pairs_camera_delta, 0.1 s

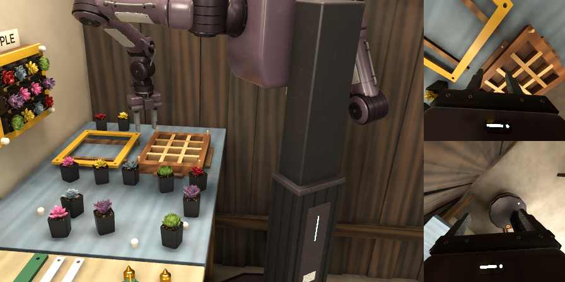R 346 -147 1469, -2 92 40, 76 27 -59, 110. L -236 -51 1373, -1 92 40, 86 -19 47, 50. Base. Camera 1411, 2 -92 -40

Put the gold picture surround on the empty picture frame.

R: position x=+0 y=+0 z=+0 rotation rx=+0.1 ry=+0.0 rz=+0.0 | L: position x=-19 y=-2 z=-10 rotation rx=-0.2 ry=+7.8 rz=+3.3 | base forward=+0 left=+0 turn_left=+0.0
